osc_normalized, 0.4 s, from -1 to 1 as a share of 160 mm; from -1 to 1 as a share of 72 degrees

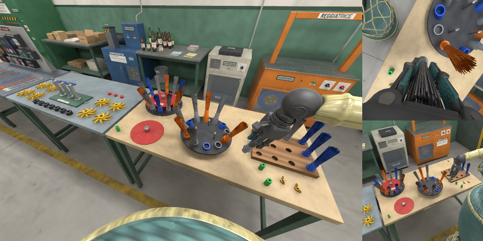R 565 -179 189, 18 14 -97, 97 14 20, 26. Base. Camera 131 23 627, 72 21 -67, 28 -96 0

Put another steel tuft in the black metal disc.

[0.001, 0.521, 0.012, 0.016, -0.047, 0.071, 1.00, 0.000, 0.000, 0.000]
